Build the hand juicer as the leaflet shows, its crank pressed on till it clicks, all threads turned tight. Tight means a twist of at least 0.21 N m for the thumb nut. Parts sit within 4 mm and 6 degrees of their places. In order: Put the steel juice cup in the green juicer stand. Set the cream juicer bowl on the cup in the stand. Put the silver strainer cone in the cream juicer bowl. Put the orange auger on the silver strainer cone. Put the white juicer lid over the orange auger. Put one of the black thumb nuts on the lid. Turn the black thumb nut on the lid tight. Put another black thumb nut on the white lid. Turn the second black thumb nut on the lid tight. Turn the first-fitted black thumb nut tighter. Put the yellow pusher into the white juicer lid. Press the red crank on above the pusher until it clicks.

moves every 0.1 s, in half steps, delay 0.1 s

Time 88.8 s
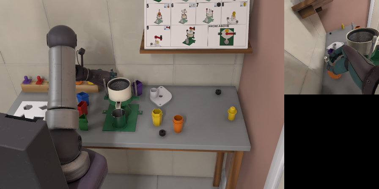C538 R452708561537557573589500455014t515530625i524560626m506559626r490540566l478539560e427616479

Rt502522492i498489496m499492495
Rt502523492i498489496m499490495r500500497l501500497
R501488499i498488496r500500497l501500497
R501470499r500500497
R503442497r500500497l500500498
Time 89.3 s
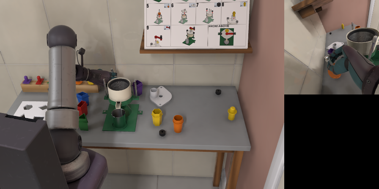C538 R452707562537557573589500455011t515533624i524559625m506559625r490540562l479539556e427615479

R504414496r500500497l500500498
R507390490
R509376484500498500500r500501497l500501498
R511370473500496500500
R515370460500492500500
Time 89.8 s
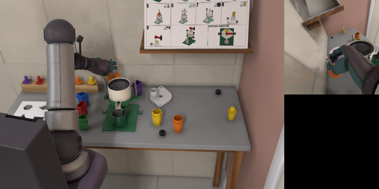C538 R453690560536557573590500456011t515533624i524559625m506559625r490541558l479540553e429607471

R520374445500490500500r500501499l500501498
R524380432500488500500
R526392421500486500500
R528404415500486500500t503521492r499501499
R531426406500486500500
